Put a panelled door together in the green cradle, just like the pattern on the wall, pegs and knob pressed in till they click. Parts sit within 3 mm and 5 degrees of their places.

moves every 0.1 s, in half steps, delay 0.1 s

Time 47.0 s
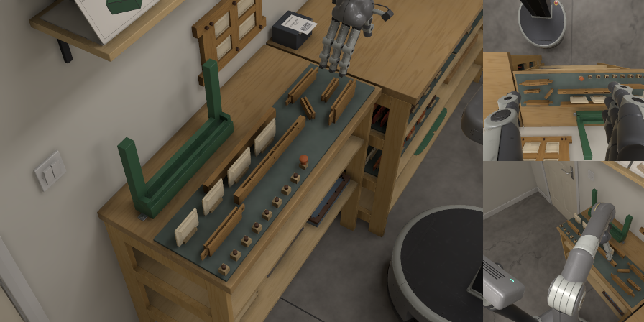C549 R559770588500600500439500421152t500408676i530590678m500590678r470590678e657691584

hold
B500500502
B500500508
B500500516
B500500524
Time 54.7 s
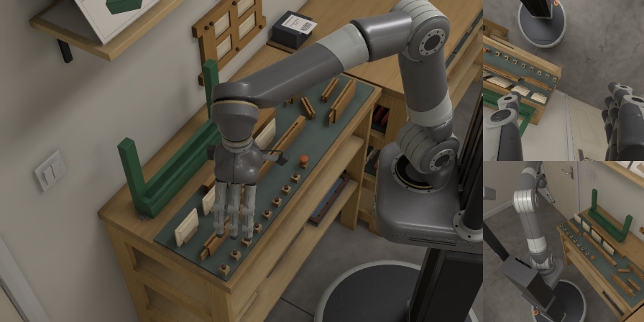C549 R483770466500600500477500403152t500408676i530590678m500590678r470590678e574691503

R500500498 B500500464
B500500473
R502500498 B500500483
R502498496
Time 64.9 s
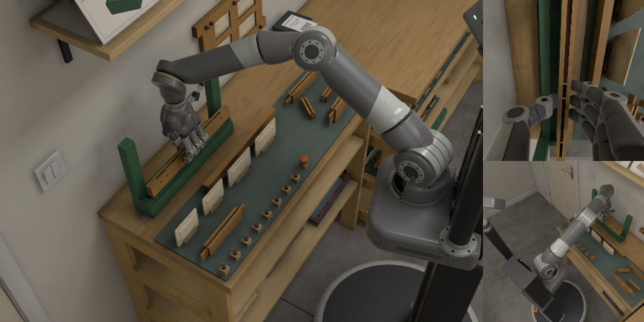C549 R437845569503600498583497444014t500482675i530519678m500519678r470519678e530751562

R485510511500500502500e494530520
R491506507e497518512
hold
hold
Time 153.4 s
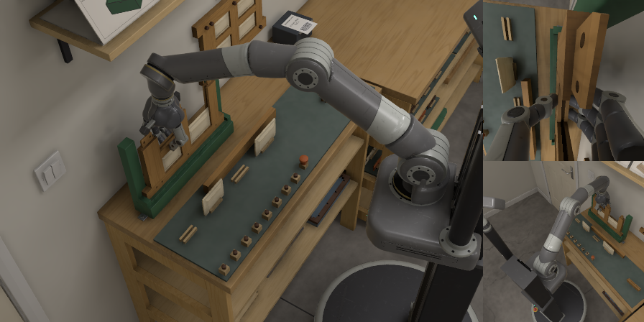C549 R427830562492600506417490555014t500480676i530518678m500518678r470518678e526739534

Rt500506498i500497499m500496499r500497499
Rt500499500i500501500m500501500r500501500
Rt500498500i500502500m500502500r500502500
Rt500497500i500503500m500503500r500503500
Rt500496500i500504500m500504500r500504500
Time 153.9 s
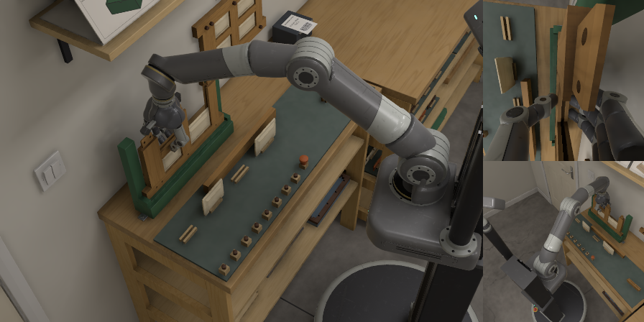C549 R427830562492599506417490555019t500478676i530520678m500520679r470520678e526739534

R500502500t500494500i500505500m500506500r500505500
Rt500496500
Rm500502500
hold
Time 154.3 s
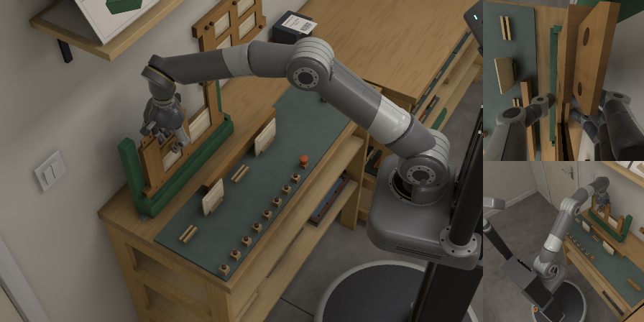C549 R427831562492599506417490555029t500473676i530525678m500525679r470525678e526739534

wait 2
R500492500
R500482500
R500462500
R500444500
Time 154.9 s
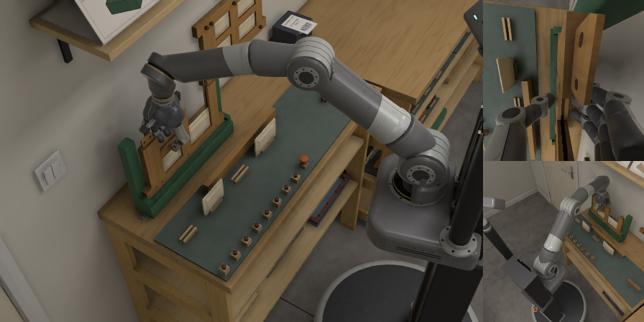C549 R427826562492599506417490555029t500473676i530525678m500525679r470525678e527738533

R504424498
R510412499
R524408498
R542416497
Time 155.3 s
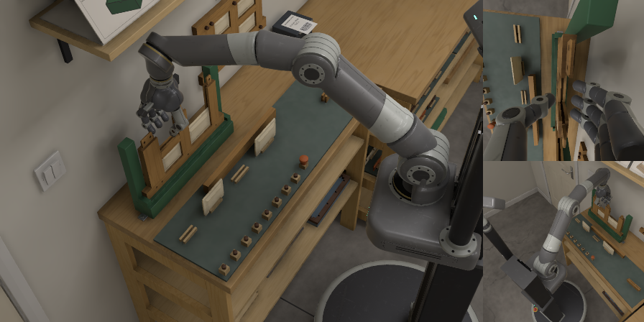C549 R430808562491599506417490555029t500473676i530525678m500525679r470525678e531733532

R562430499
R580444506
R591460517500498498500
R596474528
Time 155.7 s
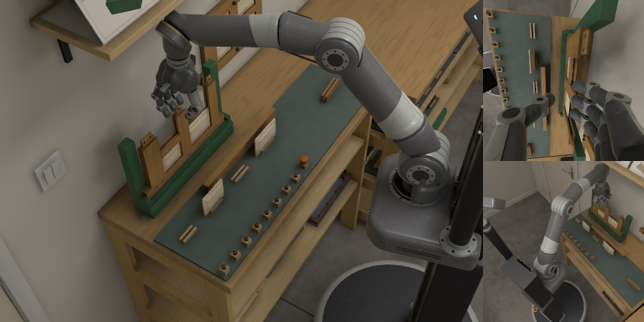C549 R446795564491599506417489555029t500473676i530525678m500525679r470525678e546720530

R597486540498498498500
R596496550
R594504556
R592510557
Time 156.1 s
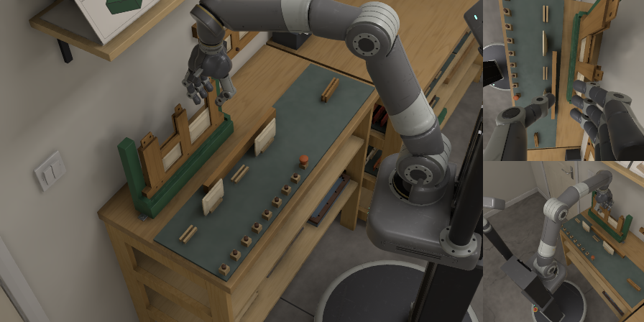C549 R467794574491599506416490554029t500473676i530525678m500525679r470525678e562711529

R590514559500498498500
R587518563
R585522565
R583524567
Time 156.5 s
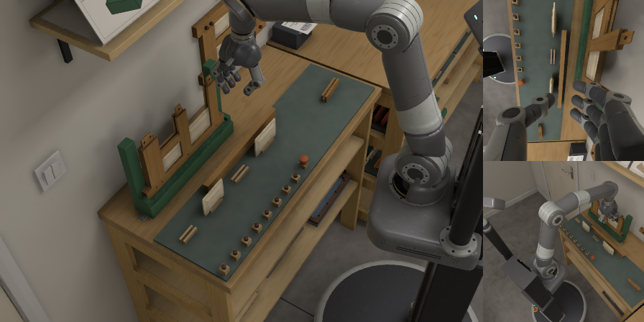C549 R486798588492599506416490553029t500473676i530525678m500525679r470525678e572708529

R581526567500500500500
R581530569500498500500
R577532568
R577534568
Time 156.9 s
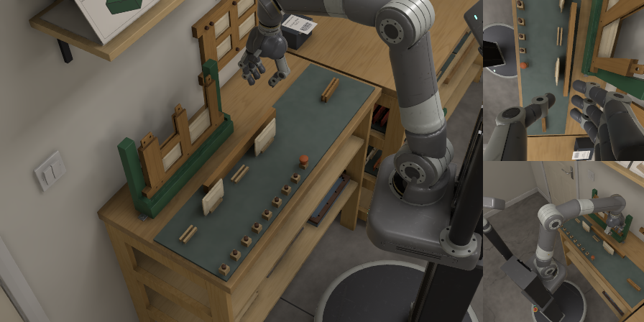C549 R504804603491599505415490552029t500473676i530525678m500525679r470525678e576707532

R577536568
R575538568
R573540570500498500500
R571542570
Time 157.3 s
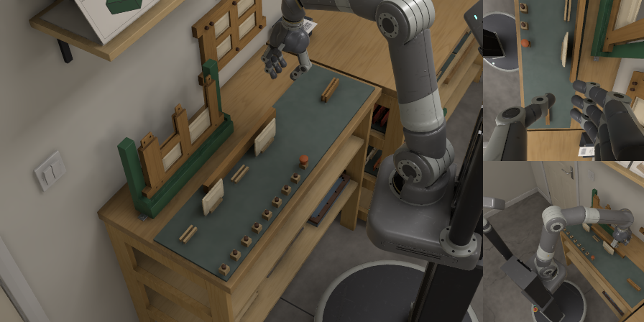C549 R520813618491599505415490552029t500473676i530525678m500525679r470525678e577709538

R571546570
R571546568
R569548568502498498500
R567552567
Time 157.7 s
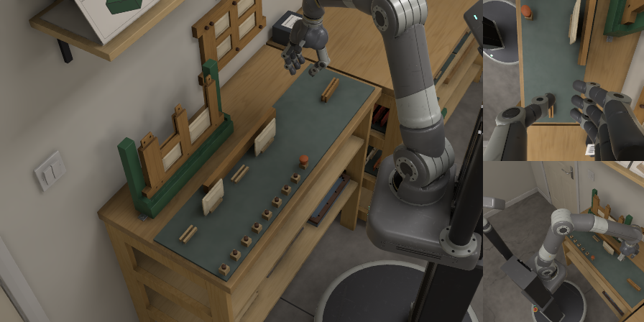C549 R536823634492600505414490551029t500473676i530525678m500525679r470525678e575712548

R565558565
R563562563500500500500
R558566559
R552572554502498500500
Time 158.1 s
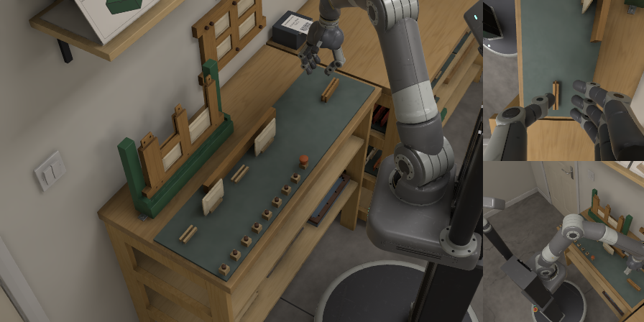C549 R549837648492600504414491550029t500473676i530525678m500525679r470525678e575719561

R543574545
R531574535
R520564522
R513548511
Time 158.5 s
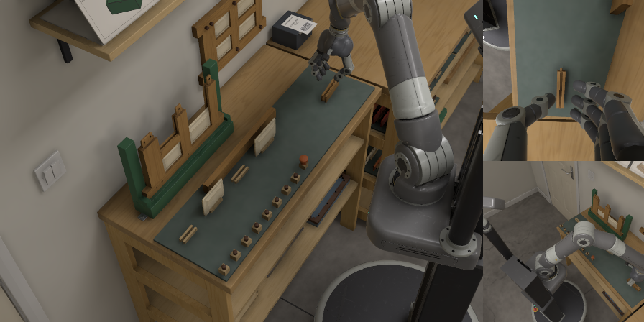C549 R557853656492600504414491549029t500473676i530525678m500525679r470525678e575727573

R506530504
R500518500
R498508500
hold
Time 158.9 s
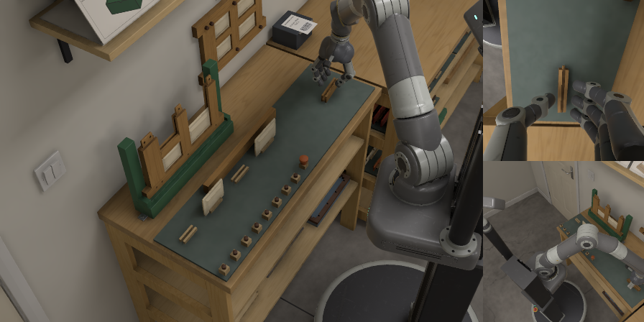C549 R557858657492600505414491549029t500473676i530525678m500525679r470525678e575729575

hold
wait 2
R500506500
R500514500
R500526502500498502500
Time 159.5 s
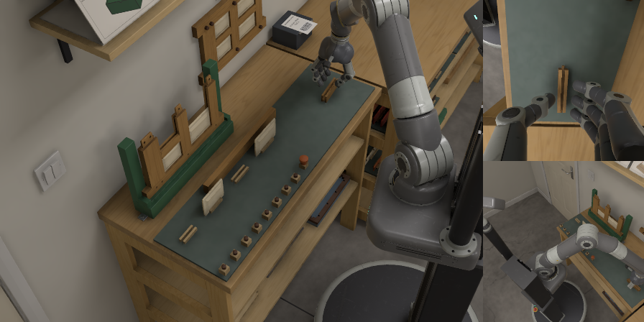C549 R557858657492600505414491549029t500473676i530525678m500525679r470525678e575730576

R500534502
R500534500
R498528498
R498516498
